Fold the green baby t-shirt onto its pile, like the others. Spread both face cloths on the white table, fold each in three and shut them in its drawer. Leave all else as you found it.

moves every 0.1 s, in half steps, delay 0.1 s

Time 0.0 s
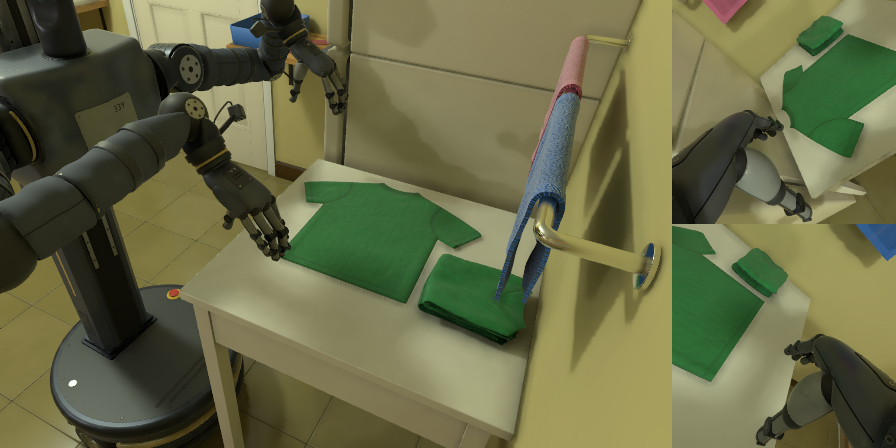C538 R469628403500600500588500453096t515488623i521606624m504606625r487607622l472604602e407589345 L490612505500600500412500548096t515512623i521394624m504394625r487393622l472396602e455615577

hold
E495490
E481465
E464432
E449403
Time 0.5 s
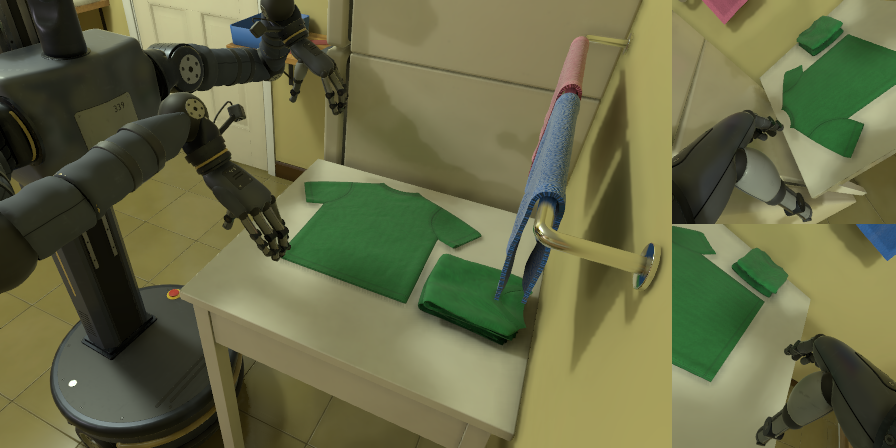C538 R469628403500600500588500453096t515488623i521606624m504606625r487607622l472604602e407589345 L490612505500600500412500548096t515512623i521394624m504394625r487393622l472396602e455615577

E442390
E446397
E459423
hold
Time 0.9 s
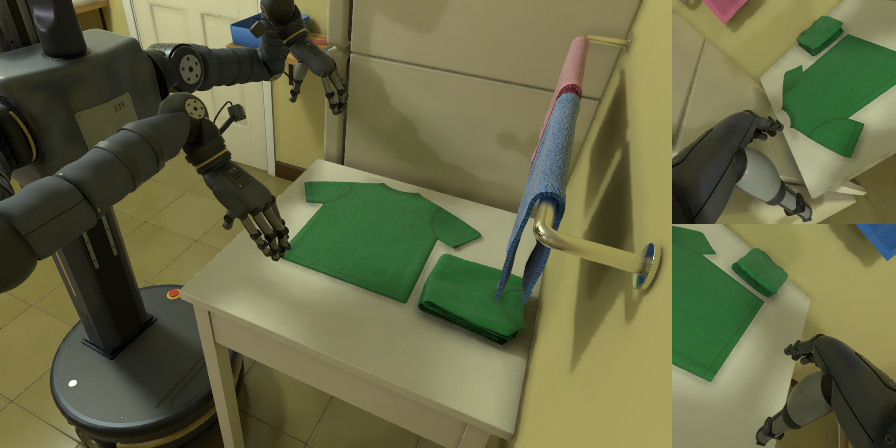C538 R469628403500600500588500453096t515488623i521606624m504606625r487607622l472604602e407589345 L490612505500600500412500548096t515512623i521394624m504394625r487393622l472396602e455615577

hold
hold
hold
hold
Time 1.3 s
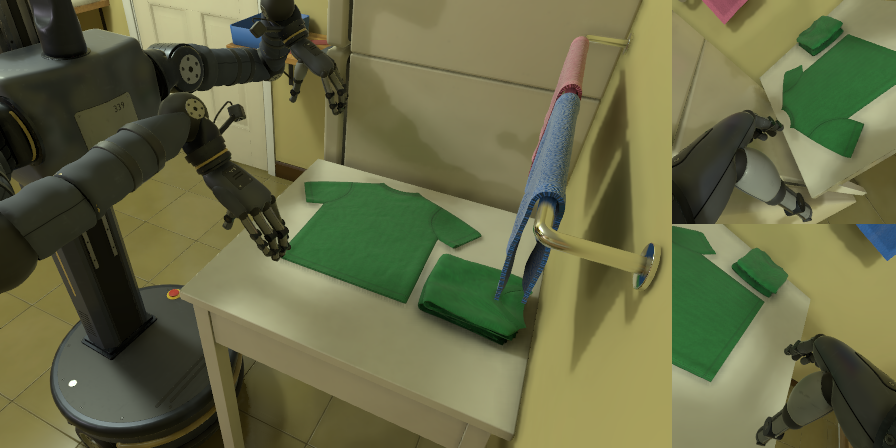C538 R469628403500600500588500453096t515488623i521606624m504606625r487607622l472604602e407589345 L490612505500600500412500548096t515512623i521394624m504394625r487393622l472396602e455615577

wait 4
Re500496500 Le498504496
R500502500
Re499492498 L500502500e496506495
Re499490498 Le495508493
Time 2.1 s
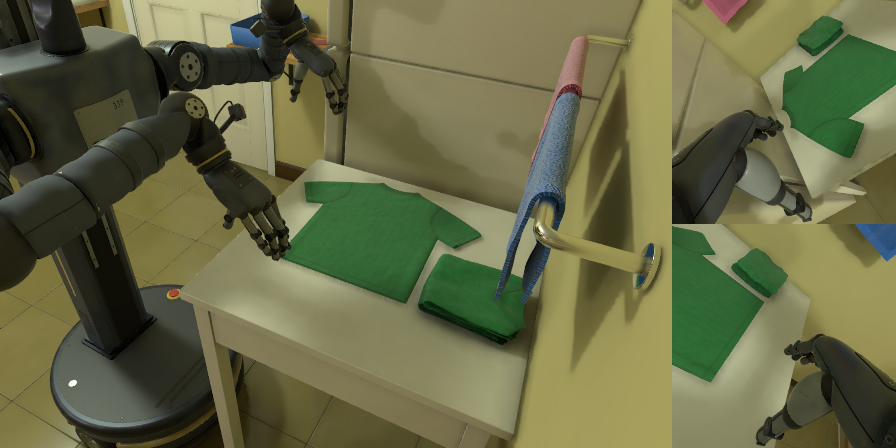C538 R469628403500600500588500453096t515488623i521606624m504606625r487607622l472604602e407588345 L490612505500600500412500548096t515512623i521394624m504394625r487393622l472396602e454616576

Re499488498 Le492506492
Re499488498 Le491506493
Re499484498 Le488506492
Re499484498 Le485506491
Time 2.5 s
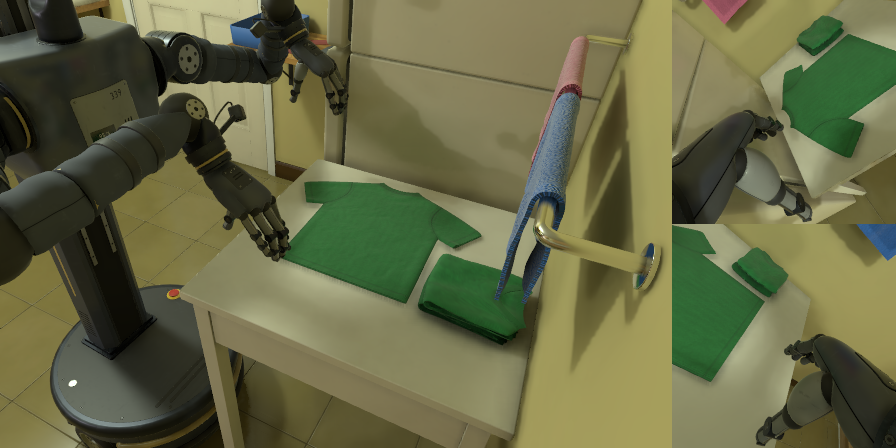C538 R469628403500600500588500453096t515488623i521606624m504606625r487607622l472604602e407585345 L490612505500600500412500548096t515512623i521394624m504394625r487393622l472396602e453617575

Re499484498 Le481504491
Re499482498 Le476502491
Re500482500 Le473500492
Re498480501 Le471498493
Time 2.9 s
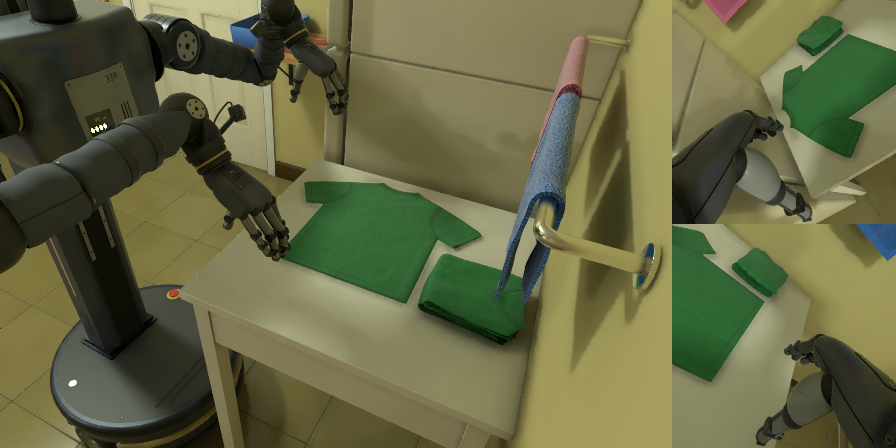C538 R469628403500600500588500453096t515488623i521606624m504606625r487607622l472604602e407581345 L491612505500600499412500548096t515512623i521394624m504394625r487393622l472396602e448617573

Re498480501 Le469494494
Re498480501 Le467492495
Re498482501 Le466490493
Re498480501 Le465488494
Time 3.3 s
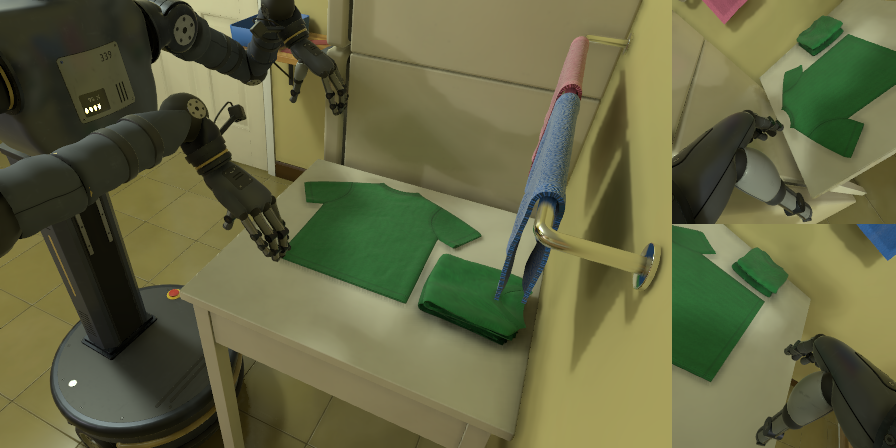C538 R469628403500600500588500452096t515488623i521606624m504606625r487607622l472604602e406577345 L491612505500600499412500548096t515512623i521394624m504394625r487393622l472396602e441615571

Re499480503 Le463486494
Re499480503 Le463484496
Re499482503 Le465482495
Re499482503 Le470482496
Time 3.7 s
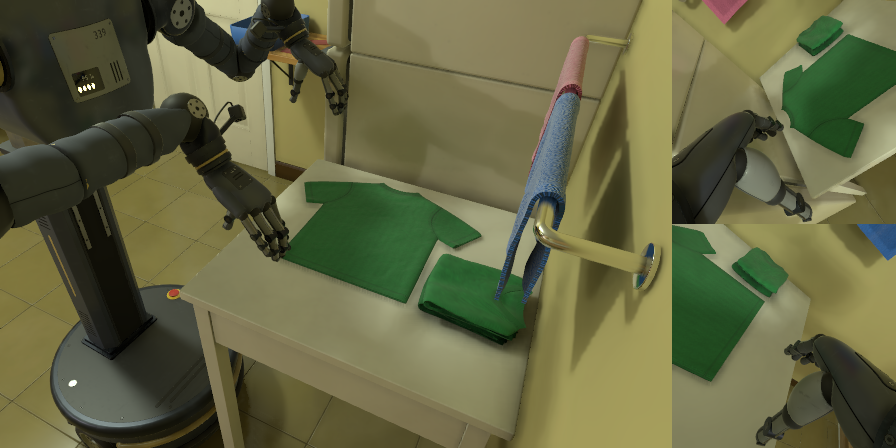C538 R469628403500600500588500453096t515488623i521606624m504606625r487607622l472604602e406572345 L490612505500600500412500548096t515512623i521394624m504394625r487393622l472396602e433612570

Re499484503 Le472482497
R500498500e499486503 Le474482496
Re499486503 Le477484497
Re498488501 L498498501e481486497
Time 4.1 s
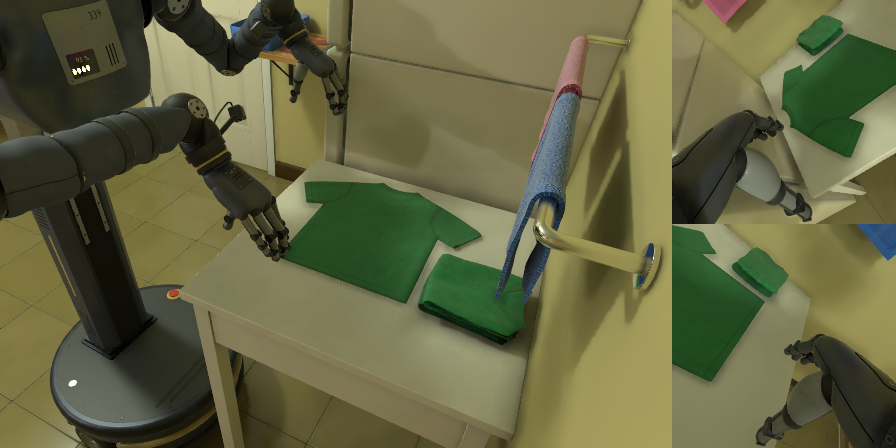C538 R469628403500600500588500453096t515488623i521606624m504606625r487607622l472604602e406569346 L491612505500600500412500548096t515512623i521394624m504394625r487393622l472396602e427608569

Re498490501 Le484488498
hold
R498498501e498494501 Le493492499
hold
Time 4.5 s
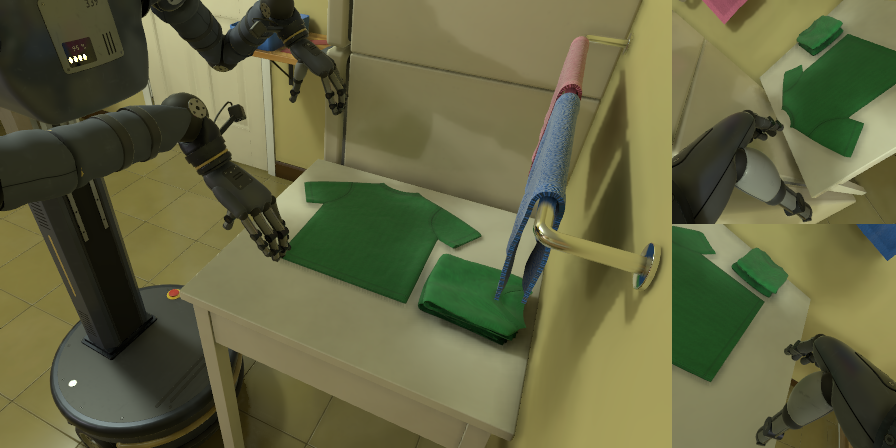C538 R469628403500600500588500453096t515488623i521606624m504606625r487607622l472604602e406567346 L490612505500600500412500547096t515512623i521394624m504394625r487393622l472396602e425606569

R500498500
hold
hold
E502505
E508526
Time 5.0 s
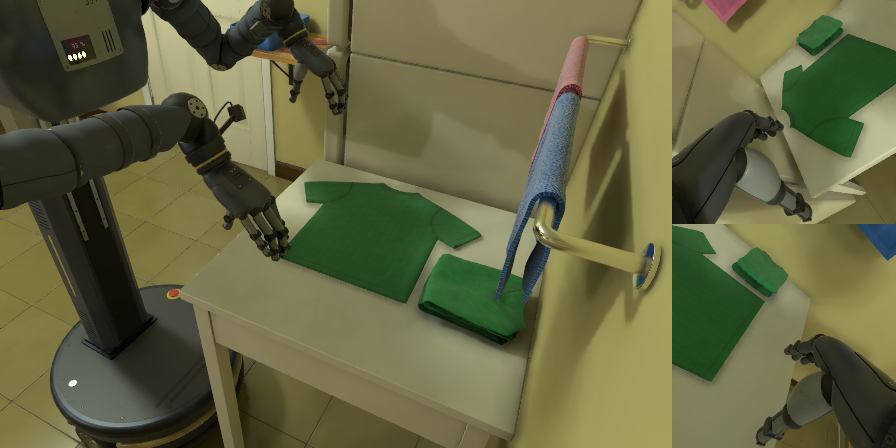C538 R469628403500600500588500452096t515488623i521606624m504606625r487607622l472604602e406567346 L490612505500600500412500548096t515512623i521394624m504394625r487393622l472396602e424605569

E517557
E527589
E533610
E535615
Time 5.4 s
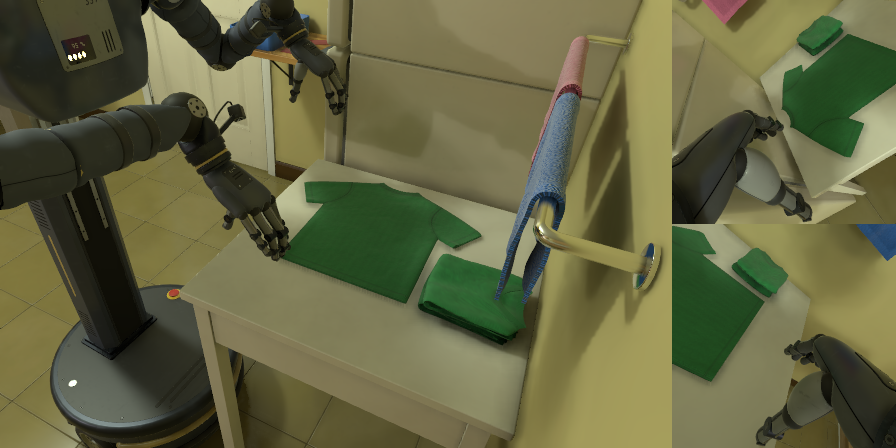C538 R469628403500600500588500452096t515488623i521606624m504606625r487607622l472604602e406567346 L490612505500600500412500548096t515512623i521394624m504394625r487393622l472396602e424605569

E530601
E521570
hold
hold
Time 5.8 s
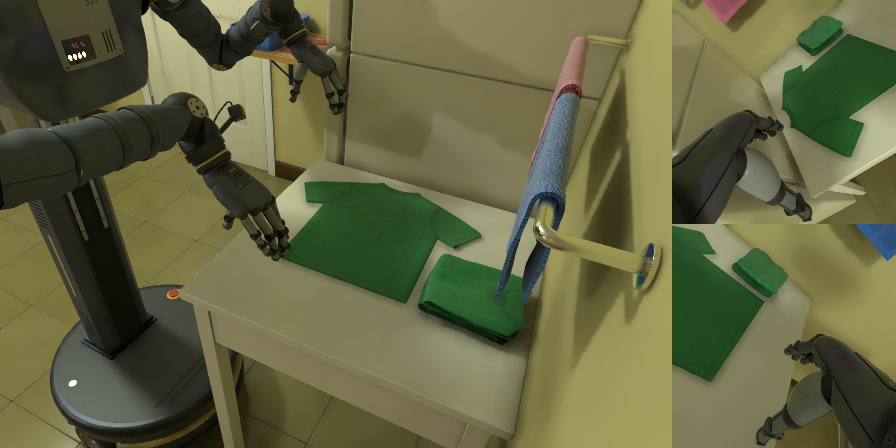C538 R469628403500600500588500452096t515488623i521606624m504606625r487607622l472604602e406567346 L490612505500600500412500548096t515512623i521394624m504394625r487393622l472396602e424605569

hold
hold
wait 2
R500500500t500501500i500499500m500499500r500499500 L500500498t500499500i500501500m500501500r500501500
R503504505t500503501r500498500l500499501 L501506494t500497501r500502500l500501501
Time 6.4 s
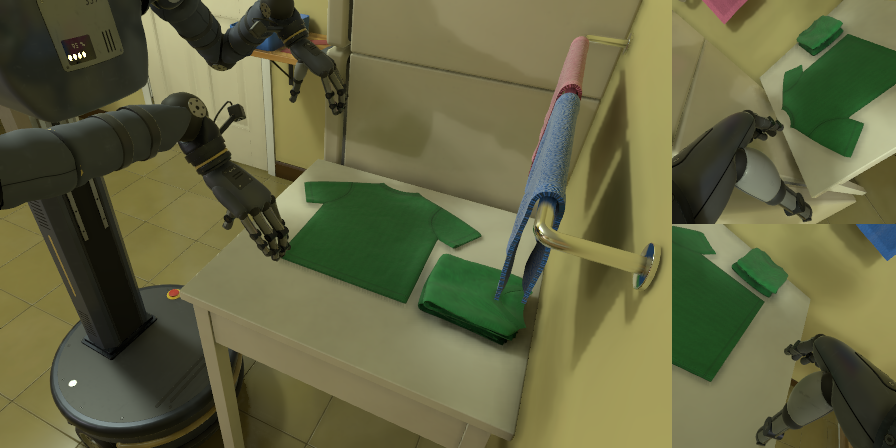C538 R469628403500600500588500452096t515488623i521606624m504606625r487607622l472604602e406567346 L490612505500600500412500548096t515512623i521394624m504394625r487393622l472396602e425605569

R504508511500498500500t500510503i500495502m500497501r500495500l500496502 L500514490t500490503i500505502m500503501r500505500l500503502
R507510515500496500500t500505501m500499500l500497502 L501522485t500495501i500504501m500501500
R508512519t500511502i500493502m500498500r500494500l500496502 L501526484t500496500i500506501m500504500r500503500
R508514521500496500500t500500499i500497500m500498499r500497500l500501500 L500526482r500504500l500503502
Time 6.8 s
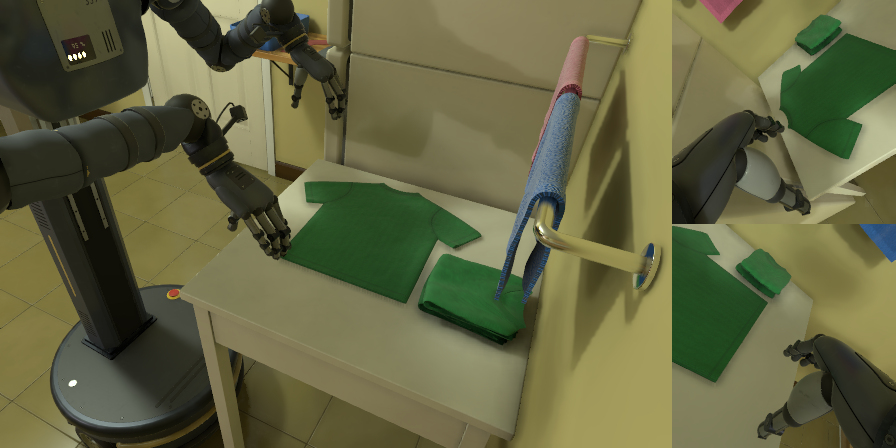C538 R470629406500600500589500454093t515495625i521602625m504604626r488602622l472601604e407568348 L490615503500600500412500548093t515505625i521398625m504396626r488398622l472398604e424606568

R509514523500496500500t500502499i500497499m500492499r500495500l500496502 L500528480t500497500i500504500m500504500r500505500l500504502
R509516523500496500500t500500499i500498499m500490500r500495500l500495503 L502532477t500496500i500504500m500505500r500505500
R511516524500496500500t500503500i500494500r500492500l501493503 L501534475t500495500i500504500m500508500r500505500l501505502
R511516526500496500500t500505500i500495500m500494500r500495500l501493503 L501536475t500496500i500504500m500505500r500505500l500502501
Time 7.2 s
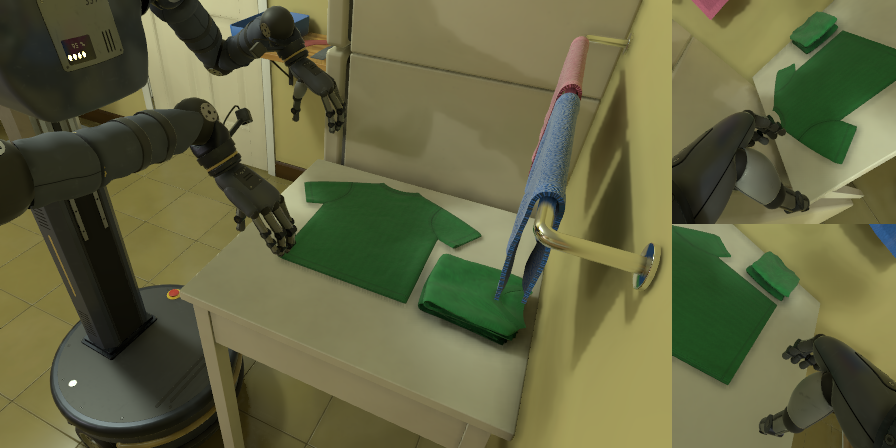C538 R472633411500600500590500457082t515498624i521596625m504596625r488596622l472597606e411571352 L491622498500600500412500548083t515502625i521405626m504401625r488403622l472402606e423609565

R512518528500496500500t500509500i500492500m500491500r500492500l500495502 L501536475t500496500i500503500m500507500r500505500l500505502
R512520528500494500500t500504500i500499500m500499500r500496500 L501536473t500495500i500503500r500505500l500507503
R511518526t500514500i500493500m500496500r500495500l500497500 L501536473t500492500i500507500m500508500r500505500l501509502
R511518524500496498500t500505500i500494500m500495500r500495500l500496500 L501536475t500497500i500501500m500501500r500505500l501504501
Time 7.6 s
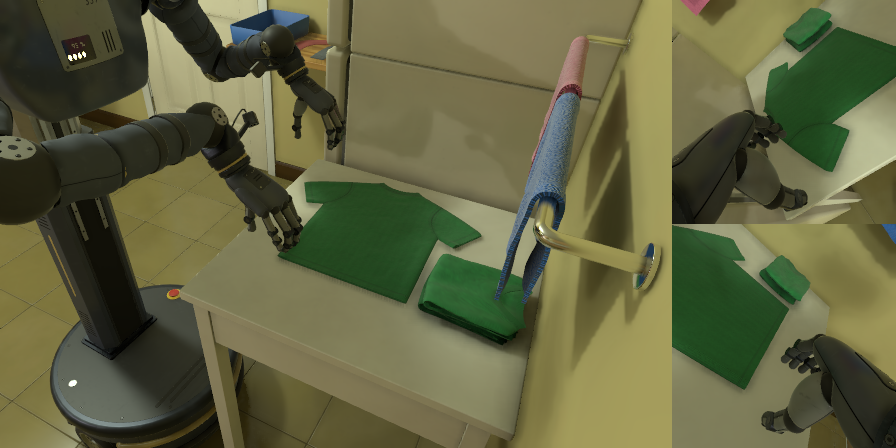C538 R475637416500600500591500460068t515505625i521589625m504588625r488588622l472590609e414573356 L491629493500600500412500548073t515497625i521409626m504409625r488409621l472407608e423612562

R511516526500494498500t500510500i500489500m500488500r500491500l500493500 L501534475500500500500t500487500i500506500m500503500r500505500l500502500
R511516524t500503500i500490500m500488500r500490500 L502532477t500496500m500505500r500505500l500505500
R509516523500496500500t500507500m500489500l500492500 L502530479t500493500i500510500m500509500r500505500l500505500
R508514521t500503500i500495500m500495500r500495500l500495500 L500528482i500509500m500511500r500505500l500505500
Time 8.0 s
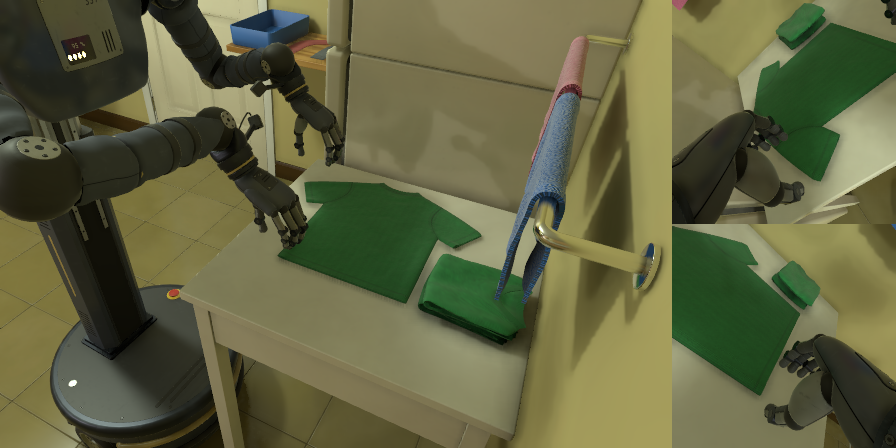C538 R477641422500600500593500463048t515515625i521578626m504578625r488578622l472582609e418576362 L491638487500600500412500548057t515487625i521416626m504415625r488416621l473416609e422616557

R508512519500496500500t500506500i500494500m500495500r500495500l500495500 L500526482t500497500i500504500m500505500r500505500l500504500
R506510517i500494500m500496500r500495500l500495500 L501522484t500497500i500505500m500505500r500505500l500505500
R505508513502498500500t500504500r500496500l500495500 L500518488t500497500m500504500r500505500l500504500
R504504507m500499500 L499510494t500496500r500504500l500503500
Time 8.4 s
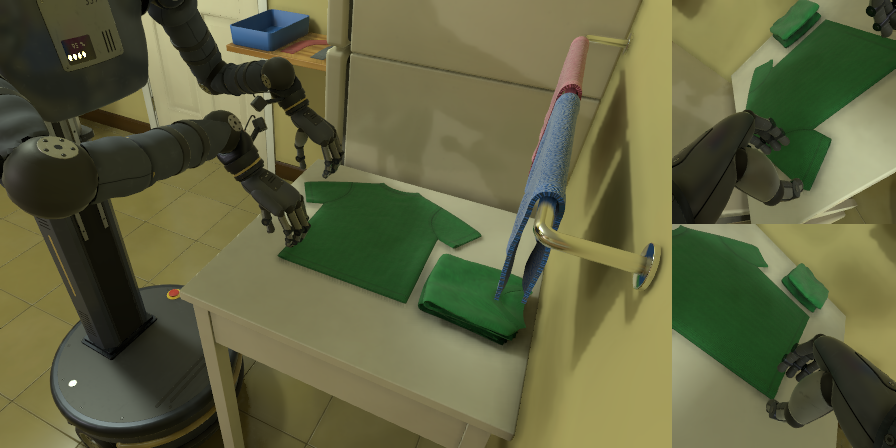C538 R479644427500600500594500465035t515521625i521571626m504571625r488572622l472575609e420577365 L492643483500600500412500548045t515484625i521423626m504423626r488422622l473422609e421618554

Rt500510498i500494499m500497499 Lt500493499i500504499m500502499r500503500
Rt500502500i500500499m500499500 Lt500498500i500501500m500501500
Ri500501500
Rm500501501 L500500500i500499500
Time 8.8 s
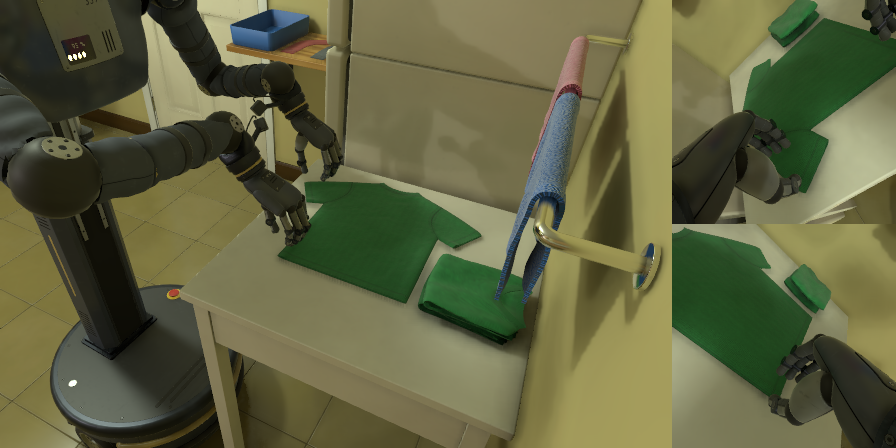C538 R479644427500600500594500465027t515526624i521568625m504569625r488571622l472573609e420577365 L492644482500600500412500548037t515479624i521427625m504426625r488425622l473423609e421618554

R500506498m500501500 L500504500
R500510498 L500510500
R500512500 L500512498
R500510502 L500512498
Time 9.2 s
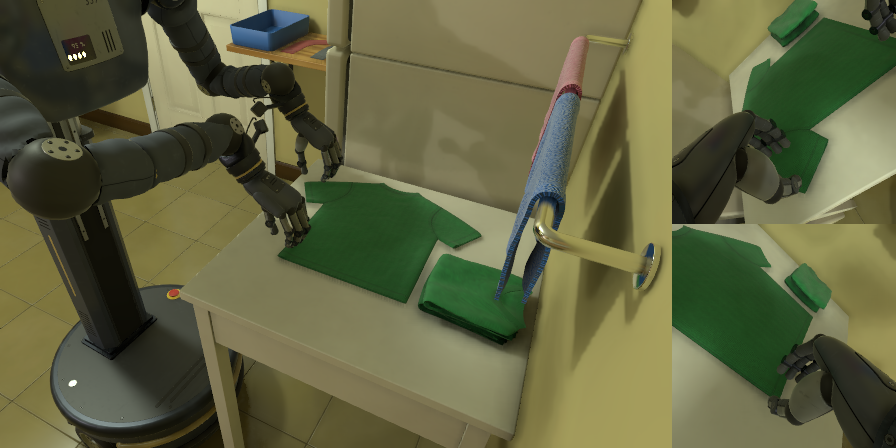C538 R479646427500600500594500465031t515524625i521570625m504570625r488571622l472573609e420578365 L492645482500600500412500548039t515480625i521426625m504426625r488425622l473424609e421618554

R500510500 L500512500
R500512500 L500512500
R500512500498500500500 L500510500
R500510500 L500510500
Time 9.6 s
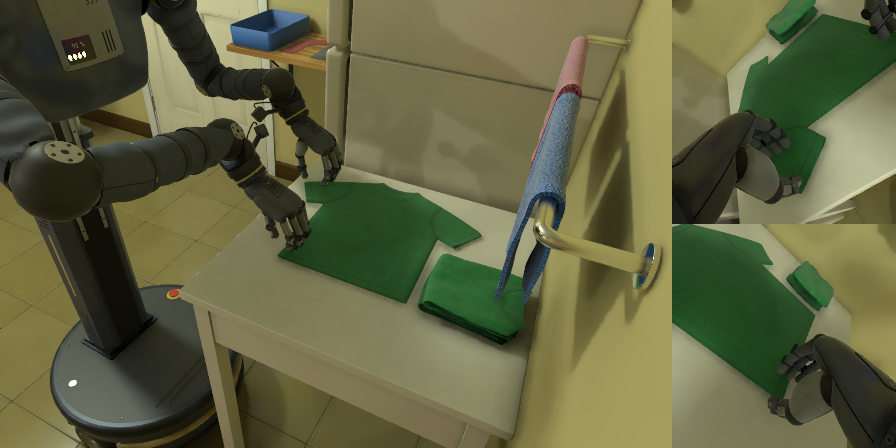C538 R479648427500600500594500465031t515524625i521570625m504570625r488571622l472573609e420579366 L492648482500600500412500548039t515480625i521426625m504426625r488425622l473424609e420618554

R500510498 L500512500
R500512498 L500512498
R500512498 L500510498
R498512500 L500510500
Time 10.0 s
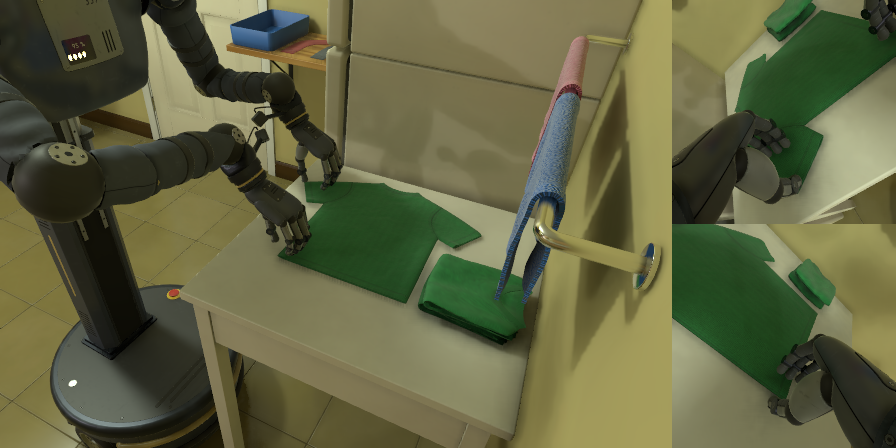C538 R479651427500600500594500465031t515524625i521570625m504570625r488571622l472573609e419580366 L492651482500600500412500548039t515480625i521426625m504426625r488425622l473424609e419619554

R498512500 L500512500
R500510500 L500510500
L500506500
hold
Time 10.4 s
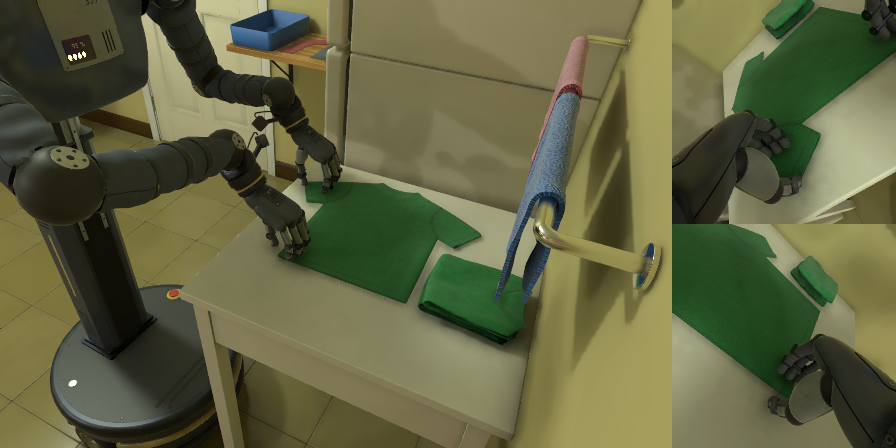C538 R479653427500600500594500465031t515524625i521570625m504570625r488571622l472573609e419581367 L492653482500600500412500548039t515480625i521426625m504426625r488425622l473424609e418619553

R500500500
Lm500499500
hold
R500502500
R500504500 L500502500
L500504500
R500504500
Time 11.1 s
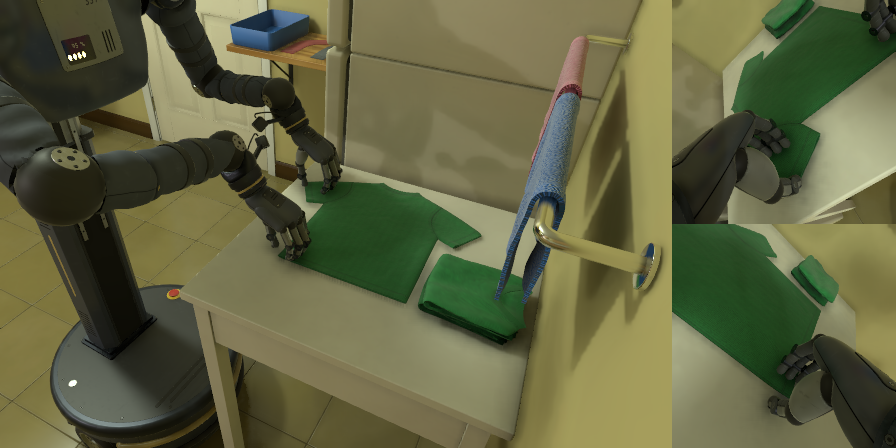C538 R479653427500600500594500465031t515524625i521570625m504570625r488571622l472573609e419582367 L492653482500600500412500548039t515480625i521426625m504426625r488425622l473424609e418619553

hold
R500504500
R500506500 Lm499499500
Lt500501499
Rm500500501 L500504500
hold
Lm500499500
Rt500502499r500497500l500497500 Lt500498500i500501500m500501500r500502500l500502500
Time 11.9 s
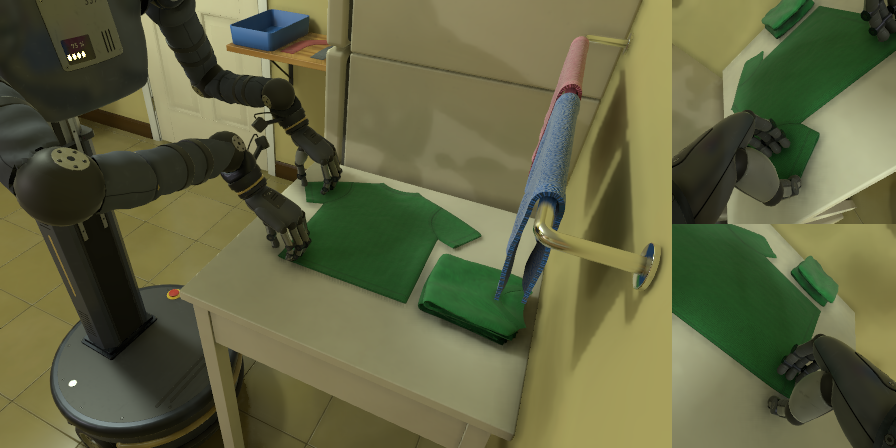C538 R479653427501600499594499465030t515524625i521569625m504569625r488571622l472573609e419582367 L492653482500600500412500548040t515481624i521426625m503426625r488425622l473424609e418619553

Rt500501499i501500500m500499500r500498500l500498500 Lt500493500i500504500m501502500r500506500l500506500
Rt500501500i500501500m499500500r500497500l500497500 L502504500t501482497i500509498m501505499l500505500
R502506500t500505500i500498500m500499500r500495500l500495500 Lt503471492i500516496m501508498r500505500l500504500
Rt500502500m500497500r500498500l500498500 Lt503471490i500517496m500510498r500504500l500504500
R502504500t500506499i500498500m500498500r500496500l500496500 L502502498t502483494m500508499r500505500l500505500
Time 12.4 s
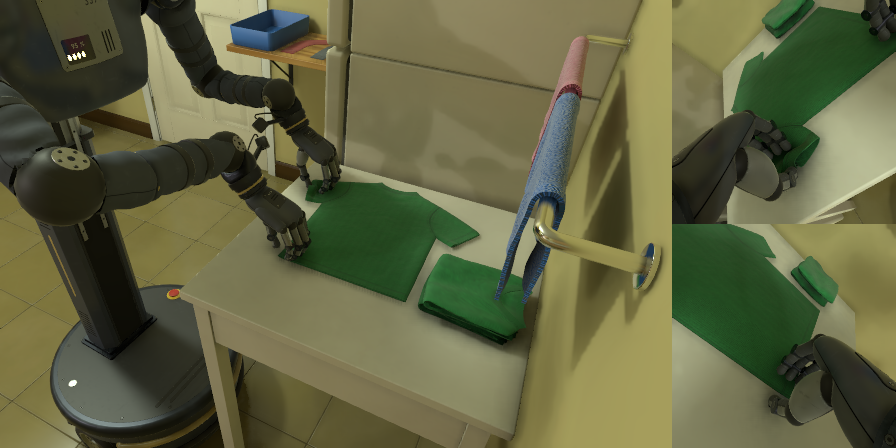C538 R480654427501600499594499465026t515527624i521568625m504568625r488566622l472568609e419582367 L492654482500600500412500548009t517459619i521438623m505432623r488432622l473429609e418619553

Rt501513496i500493498m500496499r500497500l500497500 Lt500497500i500506500m500505500r500506500l500506500
R502504498t500501500i500501500m500500501 L502502500t499504503i500504500r500506500l500506500
Rt500506499i500497500m500498500 L502504500t499505503i500503500m500501501
R502504498t499495502i500501501m500499501r500501500l500501500 Lt499507503i499500500m500499501r500501500l500501500
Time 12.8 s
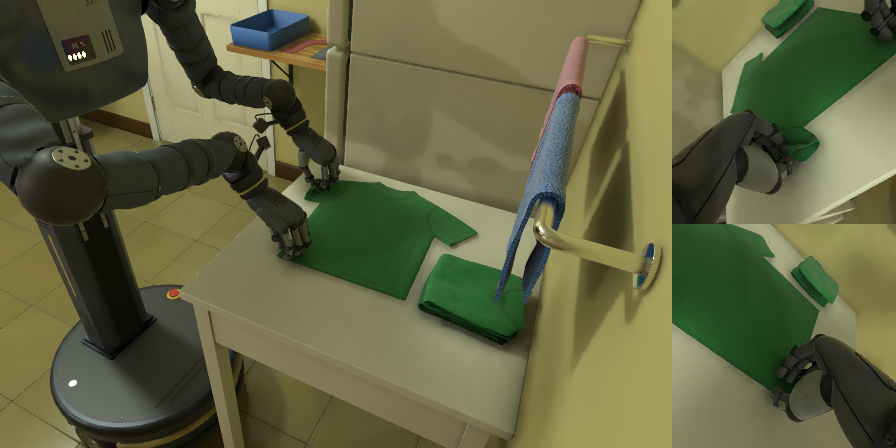C538 R480654427500600500594500465015t516534623i521564624m504565624r488563622l472565609e419582367 L492654482500600500412500548001t516456619i521441624m504438623r488438622l472436609e418619553

Rt500501500r500499500l500499500 Lt499510503i500497501r500498500l500498500
R502504500t501511497i500495499m500496499r500498500l500498500 L502504500t499512504i500494502m500497502r500496500l500496500
R504506499t503524491i500489497m500493498r500497500l501497500 Lt499508503r500499500l500499500
Rt503528487i500485495m500492497 L502504500t500501501i500497501m500498501r500504500l500504500
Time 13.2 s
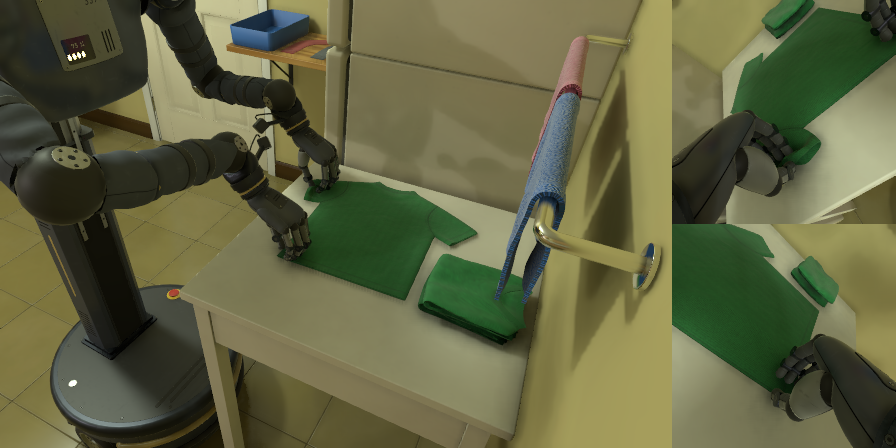C538 R481654427500600499594500465007t516539622i521561624m504562624r488562622l472564609e419582367 L493653482500600500412501548011t515465623i521440624m504438624r488437622l472434609e419619553

R502504500t503521490i499488496m501493498r500497500l500497500 L502506500t501493499i500502500m500501500
R502506500t502514493i499488496r500497500l500497500 L502506500t502486495i500507498m500503499
Rt502514493m500496499r500497500l500497500 Lt502480493i500510497m500505499l500502500
R502506498m500495499r500497500l500497500 L502504500t502479491i499511496m500506498r500502500l500502500
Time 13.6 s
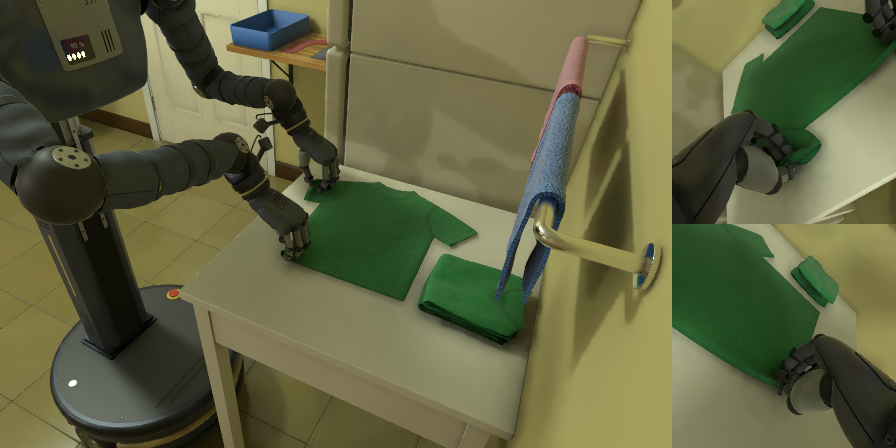C538 R481654426500600500594500465000t516549619i520558623m505556623r488558622l472560609e420582368 L493653481500600500412500548002t516458621i521442624m504439624r488441622l472439609e419619553

R502506498t502513494 L502504500t502480490i499512495m500506498
R504506497r500498500l500498500 Lt503478489i499514495m500506498l500502500
Rt503516492i500488496m500495498r500498500 L502506500t503477488i500515494m500506498r500502500
R504506497i500488496l500498500 L504506499t503476487i500516494m500506498
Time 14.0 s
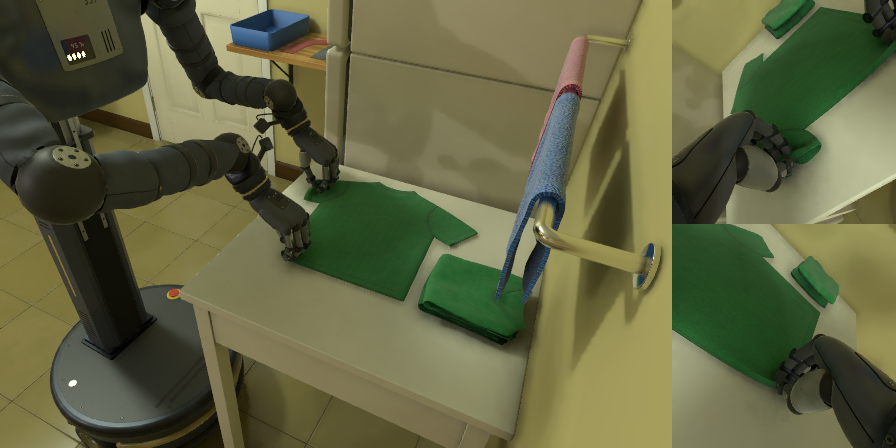C538 R481654426500600500594500465000t516548620i521557623m504555623r488555622l472557609e420582368 L493653481500600500412501548000t516456621i520442624m504442623r488443622l472441609e419619552

Rt503519490i499486495m500494498 Lt503475487i499517494m500506498r500502500l500502500
R504506497t503521488i499485494r500499500 L502504498m500506498
R504508497t503522488m501494498r500499500l500499500 L502506498i498518493r500502500
R504508497i499485494r500498500 L504506499t504474486m501507497l501502500
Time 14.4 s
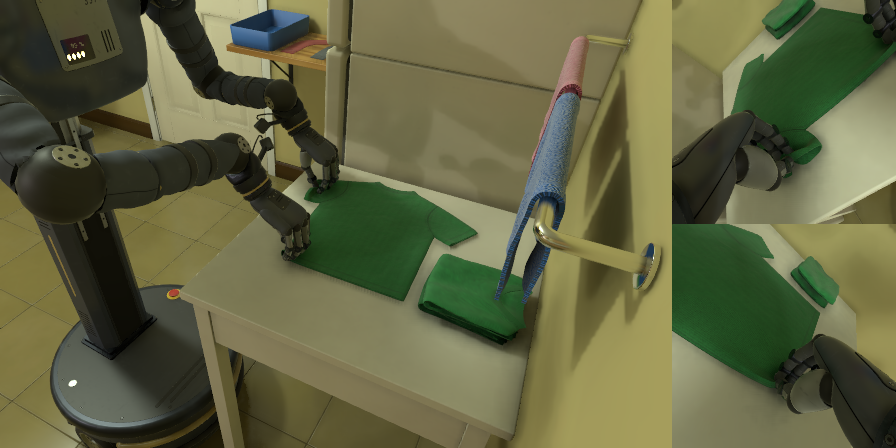C538 R482654426500600500594500465000t516548620i521556624m504553623r488554622l472556609e420581368 L493653481500600499412501548000t515455621i520442625m504444624r488445622l472443609e419620552

Rt503523488i498485494l500499500 Li500519492
R502506500t503523487m500494497 Lr500501500
Ri499484493r500499500l500499500
Rt504523487i500483493m500493497l500499500
